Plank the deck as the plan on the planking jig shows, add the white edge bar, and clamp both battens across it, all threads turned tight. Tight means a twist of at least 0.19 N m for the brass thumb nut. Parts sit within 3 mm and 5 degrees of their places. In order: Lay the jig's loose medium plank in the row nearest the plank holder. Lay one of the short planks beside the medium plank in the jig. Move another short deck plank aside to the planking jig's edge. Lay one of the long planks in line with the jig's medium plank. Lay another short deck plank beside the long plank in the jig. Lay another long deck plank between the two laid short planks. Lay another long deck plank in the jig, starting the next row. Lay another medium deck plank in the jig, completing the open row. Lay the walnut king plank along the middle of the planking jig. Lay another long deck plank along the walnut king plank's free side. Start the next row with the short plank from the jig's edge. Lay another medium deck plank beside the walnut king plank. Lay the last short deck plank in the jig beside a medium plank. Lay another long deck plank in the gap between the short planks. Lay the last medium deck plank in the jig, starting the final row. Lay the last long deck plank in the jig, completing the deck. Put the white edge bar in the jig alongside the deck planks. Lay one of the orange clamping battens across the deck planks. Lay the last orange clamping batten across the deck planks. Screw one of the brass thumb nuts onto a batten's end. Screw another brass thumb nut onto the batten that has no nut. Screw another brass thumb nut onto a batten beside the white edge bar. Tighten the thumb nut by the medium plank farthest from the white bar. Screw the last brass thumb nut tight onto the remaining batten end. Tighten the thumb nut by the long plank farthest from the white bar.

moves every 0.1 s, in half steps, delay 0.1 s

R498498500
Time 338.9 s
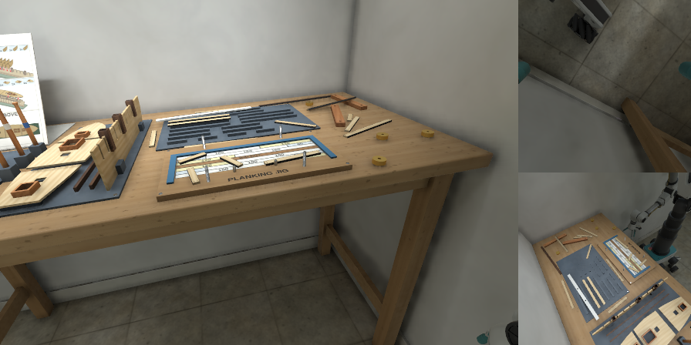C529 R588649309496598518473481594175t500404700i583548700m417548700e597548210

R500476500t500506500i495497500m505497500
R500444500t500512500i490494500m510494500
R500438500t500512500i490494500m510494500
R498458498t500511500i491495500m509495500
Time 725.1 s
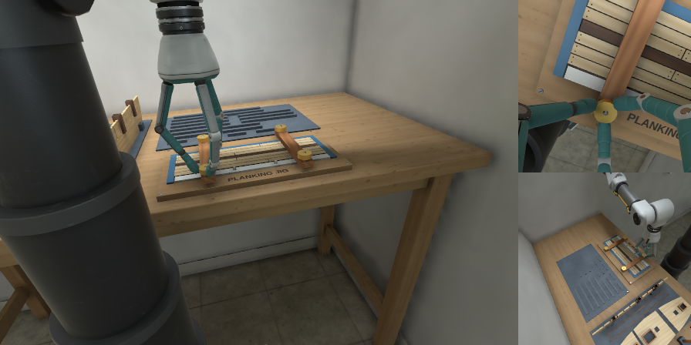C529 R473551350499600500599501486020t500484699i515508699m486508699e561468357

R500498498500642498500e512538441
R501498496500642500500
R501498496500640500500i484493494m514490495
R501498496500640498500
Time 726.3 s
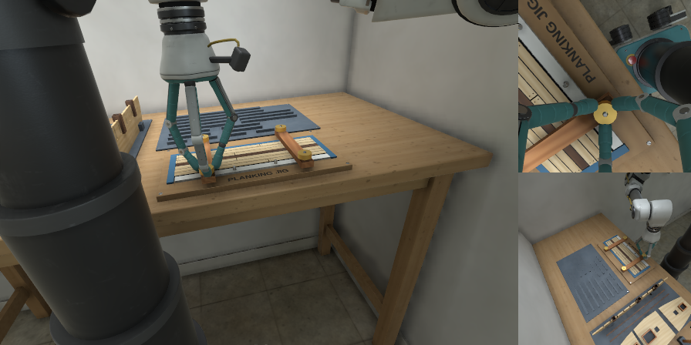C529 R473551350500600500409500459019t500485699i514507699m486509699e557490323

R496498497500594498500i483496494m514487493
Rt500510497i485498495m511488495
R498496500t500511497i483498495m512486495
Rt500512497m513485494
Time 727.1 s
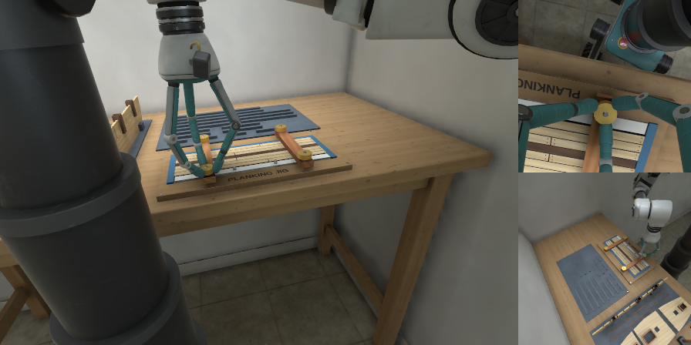C529 R473551350500600500400500509020t500485699i515507699m486510699e554494316

Rt500500501i500499500m501500500
R496498499500502500500t500499500i501500500m499500500
Rt500499500i501501500m498501500
Rt500498500i501502500m498501500
R498498498t500498500i501502500m497501500
Rt500492499i504504500m495502500
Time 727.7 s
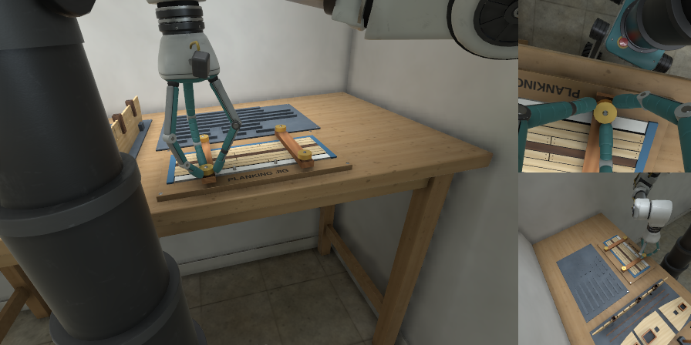C529 R473551350500600500401500510025t500482700i517508700m484511699e554494316

Rt500494500i503503500m497501500
Rm498500500
Ri500501500
Ri500501500
hold
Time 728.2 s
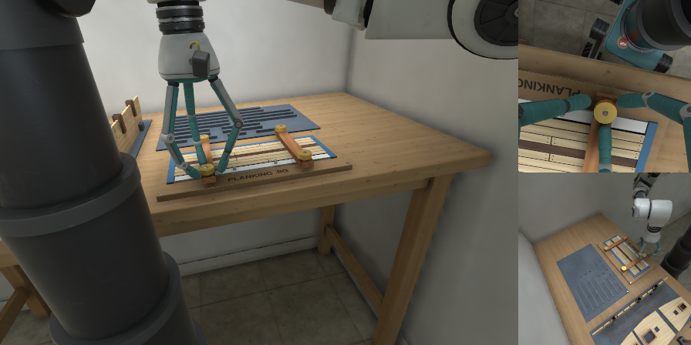C529 R473551350500600500401500510035t500476700i520512700m480512700e554494316

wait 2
R498498498500474500500
R498498498500428500500
R498498500500388500500e536462565
R498498500500366500500
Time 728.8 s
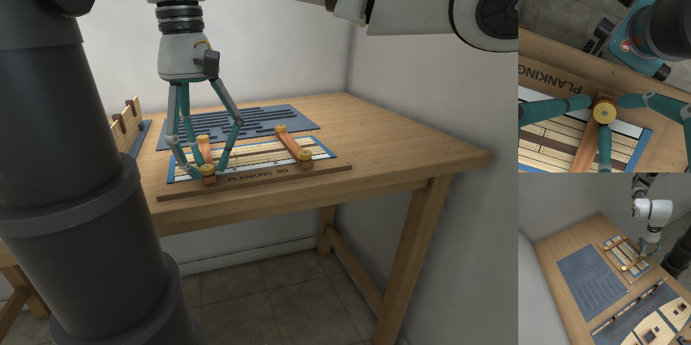C529 R473551350500600500403500475035t500476700i520512700m480512700e557491322

R498498500500360500500
R498500498500360500500
R499500496500360500500
R498498498500358500500
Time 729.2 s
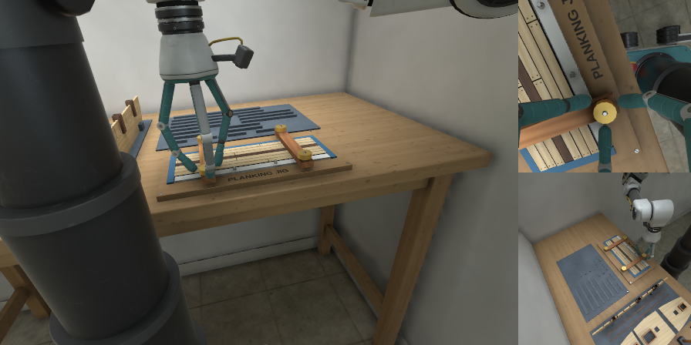C529 R473551350500600501455501411035t500476700i520512700m480512700e560484335

R498498498500358500500
R498498498498358500500e513452566
R498498498498384500500
R498498500498430500500
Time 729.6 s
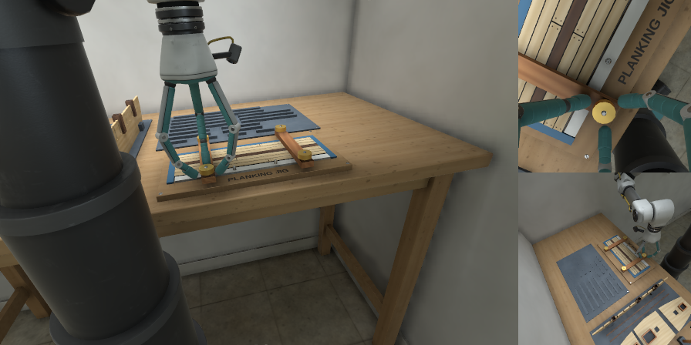C529 R473551350500600500536500407035t500476700i520512700m480512700e562477346

R498498498
hold
hold
hold
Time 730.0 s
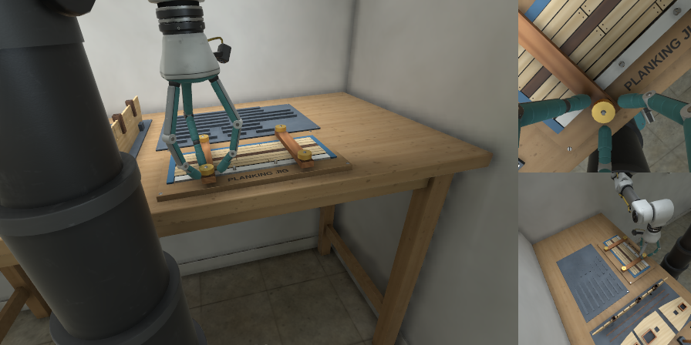C529 R473551350500600500547500412035t500476700i520512700m480512700e562475348

hold
Rt500504500i497499500m502498500
Rt500506500i495497500m504497500
Rt500506500m504497500
Rt500506500i495497500m504498500
Rt500506500i495497500m504498500
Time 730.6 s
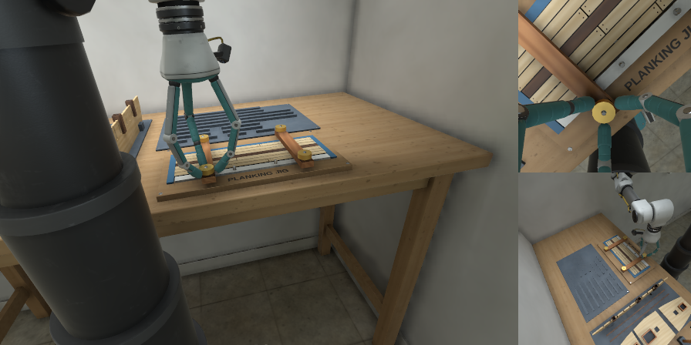C529 R473551350500600500547500412024t500482700i516509700m483509700e562475348

Rt500501499i495497500m501500500
Rt500507497i493496497m507496497
Rt500514495i486492494m515491494
R498500498502504500500i486492494
R498498498502526500500
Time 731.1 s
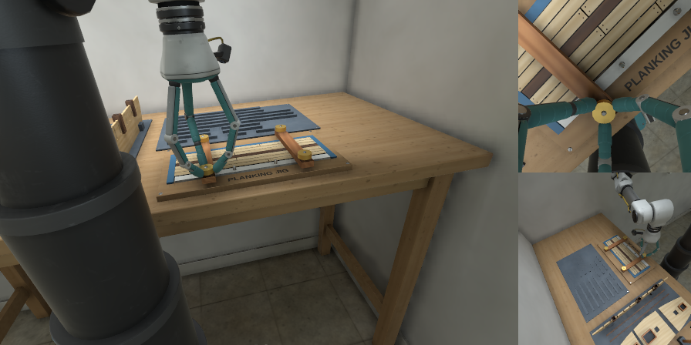C529 R473551350500600500547500411020t500484700i513508700m486509699e562476348

R498498498500552500500i486491494m513491495
R498498498500570500500m513489495
R498498498500576500500t500515495i482491493m514487494
R499498496500576498500t500517494i479491492m514484493
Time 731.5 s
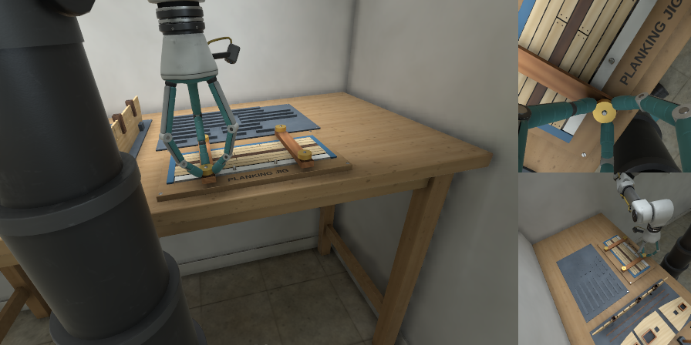C529 R473551350500600500512500401020t500484700i515506700m488511699e562479343

R497498494500578498500i478492491m514483493
R495498491500578500500
R495498491500578500500i477493491m513483493e497520463
R495498491500578500500i475495491m513486493e495520465
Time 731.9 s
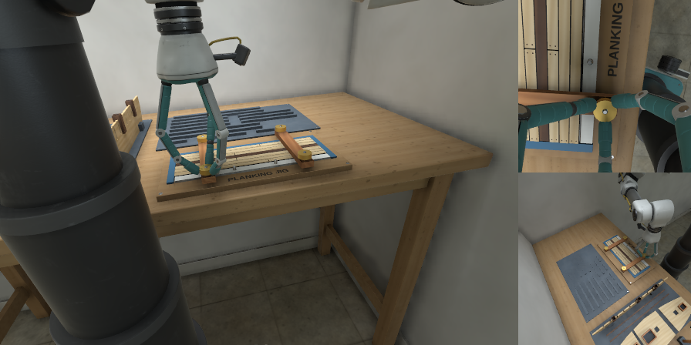C529 R472551350500600500466500406019t500484700i517504700m488507699e561483336

R493498491500578500500e491520464
R493498491500578500500i473498491m512488494
R491498493500578500500
R488498496500578500500i475503492m514484493e491516475
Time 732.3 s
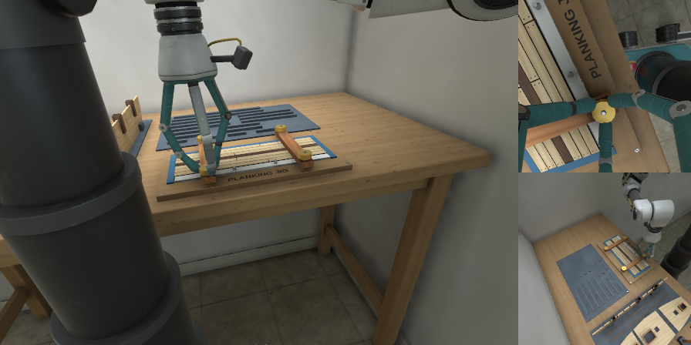C529 R473551350500600501427501432019t500484699i515500698m488510699e559487330

R488498498500578500500i475506493m513481493e496508487
R488496500500578502500i475508493m511478493
R488496500500574502500
R488498500500552502500t501518494m510476492
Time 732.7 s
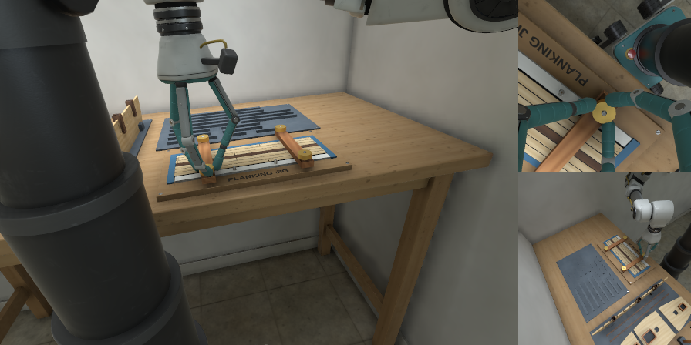C529 R473551350501600500404501472019t500483699i515499698m489511698e557489327

hold
hold
hold
hold
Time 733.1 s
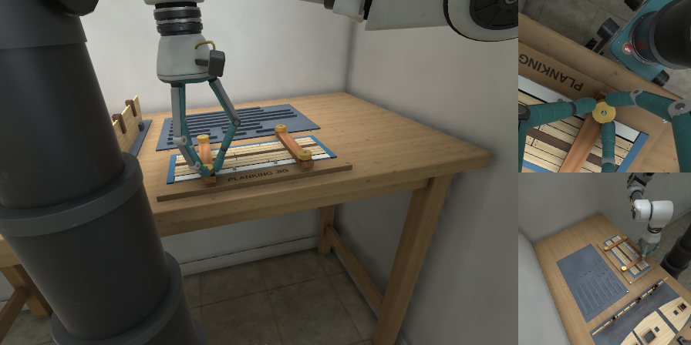C529 R473551350501600500401501483019t500483699i516498698m490511698e556490325

R494496499t501509497i489500497m506490497
R500496498t500501500i500500501m500500501
R502496498t500499500i501501500m499500500
Rt500498500i501502500m498500500
Rt500498499i501502499m497499499
